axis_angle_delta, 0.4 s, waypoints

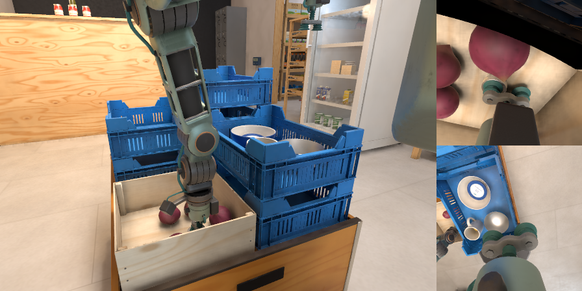R 624 -215 895, 0 0 -100, 0 -100 0, 40. L 488 194 394, 0 1 -100, -100 -9 0, 40. Camera 4 342 816, 87 -36 -33, -39 -92 -1

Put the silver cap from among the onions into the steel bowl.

right position: 0.0 0.0 0.0
left position: 0.0 0.0 -0.1; rotation: -0.31 -0.91 0.26 0.1; gripper: 0.0
